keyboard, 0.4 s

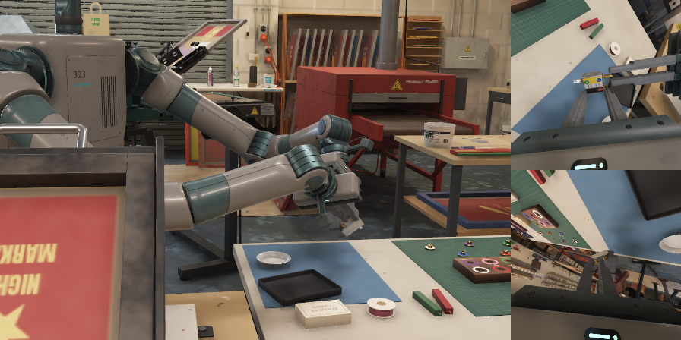R 215 367 1240, 46 55 70, -89 27 37, 13. L 200 412 1281, 0 79 -62, -46 -55 -70, 40. Camera 502, 0 21 98, 100 -2 0

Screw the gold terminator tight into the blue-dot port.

R> f1 k21 q25 l32 L> x40
